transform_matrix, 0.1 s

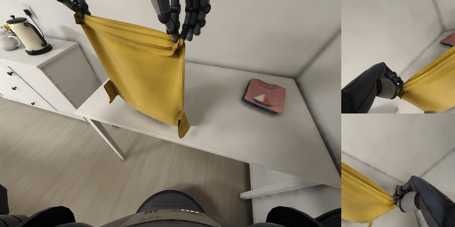R 415 -13 436, 24 -15 -96, 81 -51 28, 0, tips 15 40 124, 22 52 126, 2 48 124, -12 47 122, -27 49 109. L 569 245 437, 25 -16 -95, -81 51 -30, 0, tips 16 -40 124, 22 -53 126, 2 -49 126, -12 -47 122, -27 -49 109. Base. Head 0 52. Camera 126 0 537, 62 0 -78, 0 -100 0
right matrix: 0.528 0.815 0.240 0.415 0.850 -0.505 -0.152 -0.013 -0.003 0.285 -0.959 0.436; gripper: 0.000; thumb: 0.015 0.040 0.124; index: 0.022 0.052 0.126; middle: 0.002 0.048 0.124; ring: -0.012 0.047 0.122; little: -0.027 0.049 0.109
left matrix: -0.530 -0.810 0.250 0.569 -0.848 0.505 -0.161 0.245 0.004 -0.297 -0.955 0.437; gripper: 0.000; thumb: 0.016 -0.040 0.124; index: 0.022 -0.053 0.126; middle: 0.002 -0.049 0.126; ring: -0.012 -0.047 0.122; little: -0.027 -0.049 0.109
base: 0.000 0.000 0.000
head: 0.000 0.901

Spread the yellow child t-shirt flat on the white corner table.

right matrix: 0.550 0.796 0.253 0.408 0.835 -0.523 -0.167 -0.004 -0.001 0.303 -0.953 0.450; thumb: 0.021 0.079 0.101; index: 0.018 0.025 0.113; middle: 0.005 0.039 0.119; little: -0.027 0.050 0.109
left matrix: -0.552 -0.792 0.262 0.570 -0.834 0.523 -0.176 0.248 0.002 -0.315 -0.949 0.450; thumb: 0.021 -0.078 0.102; index: 0.018 -0.026 0.113; middle: 0.006 -0.036 0.118; ring: -0.012 -0.048 0.122
head: -0.001 0.901
